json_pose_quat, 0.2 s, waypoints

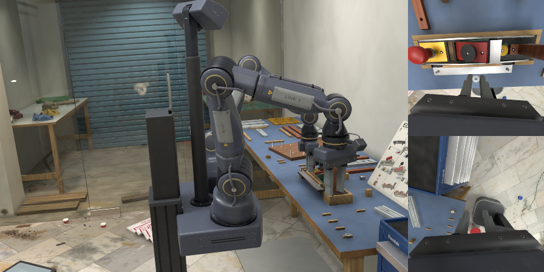R 299 -397 1088, 1 0 -100, -94 -34 -1, 30. L 442 140 958, 0 0 -100, -14 -99 0, 17. Base. Camera -147 -1337 1499, 10 97 -24, 99 -12 -6
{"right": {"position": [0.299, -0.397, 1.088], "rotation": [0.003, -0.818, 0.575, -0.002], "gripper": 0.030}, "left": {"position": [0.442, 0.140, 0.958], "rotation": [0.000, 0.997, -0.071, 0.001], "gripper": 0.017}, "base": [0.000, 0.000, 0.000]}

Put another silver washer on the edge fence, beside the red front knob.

{"left": {"position": [0.448, 0.200, 0.959], "rotation": [0.000, 0.996, -0.085, 0.001], "gripper": 0.000}}
